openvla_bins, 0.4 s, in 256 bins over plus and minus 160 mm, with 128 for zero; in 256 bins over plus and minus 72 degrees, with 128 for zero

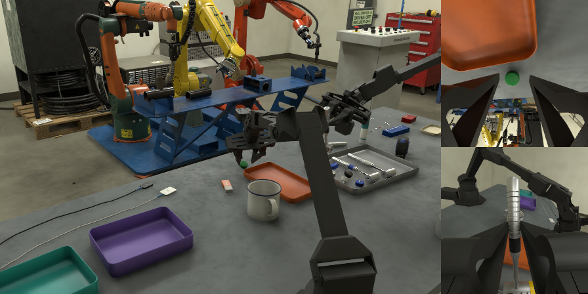R 304 -70 1156, -69 49 -53, -72 -47 51, 15. L 79 43 1298, -12 61 78, -96 13 -25, 41. Camera 582, 1 -92 -39

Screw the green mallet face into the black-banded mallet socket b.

114 98 170 92 159 114 20 128 128 129 128 128 128 159
